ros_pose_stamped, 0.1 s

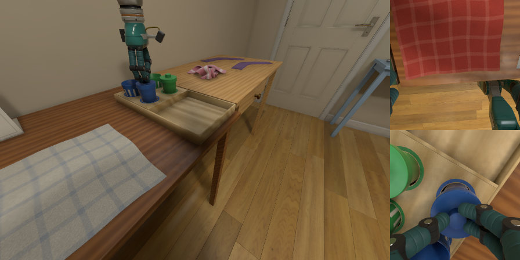R 627 -278 119, 1 1 -100, -65 76 0, 11, tips 0 -14 145, 12 12 145, -12 17 147. L 338 361 218, 0 0 -100, 0 -100 0, 126, tips 0 75 145, 12 -74 147, -12 -74 147. Base. Head -45 38. Camera 168 -61 260, 56 -56 -62, -71 -71 0
right_pose: {position: {x: 0.6268, y: -0.2785, z: 0.1185}, orientation: {x: -0.344, y: 0.939, z: 0.001, w: 0.005}}
right_gripper: {position: 0.0115}
right_thumb: {thumb_x: 0.0000, thumb_y: -0.0144, thumb_z: 0.1447}
right_index: {index_x: 0.0115, index_y: 0.0117, index_z: 0.1454}
right_middle: {middle_x: -0.0115, middle_y: 0.0166, middle_z: 0.1466}
left_pose: {position: {x: 0.3376, y: 0.3607, z: 0.2176}, orientation: {x: 1.000, y: 0.000, z: 0.001, w: 0.001}}
left_gripper: {position: 0.1261}
left_thumb: {thumb_x: 0.0000, thumb_y: 0.0751, thumb_z: 0.1454}
left_index: {index_x: 0.0115, index_y: -0.0740, index_z: 0.1466}
left_middle: {middle_x: -0.0115, middle_y: -0.0740, middle_z: 0.1466}
base: {forward: 0.0000, left: 0.0000, turn_left: 0.000}
head: {pan: -0.786, tilt: 0.665}

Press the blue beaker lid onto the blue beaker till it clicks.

right_pose: {position: {x: 0.6268, y: -0.2785, z: 0.1095}, orientation: {x: -0.344, y: 0.939, z: 0.000, w: 0.006}}
right_gripper: {position: 0.0000}
right_thumb: {thumb_x: 0.0000, thumb_y: -0.0071, thumb_z: 0.1420}
right_index: {index_x: 0.0115, index_y: 0.0093, index_z: 0.1447}
right_middle: {middle_x: -0.0115, middle_y: 0.0075, middle_z: 0.1436}
left_pose: {position: {x: 0.3373, y: 0.3611, z: 0.2178}, orientation: {x: 1.000, y: 0.000, z: 0.001, w: 0.001}}
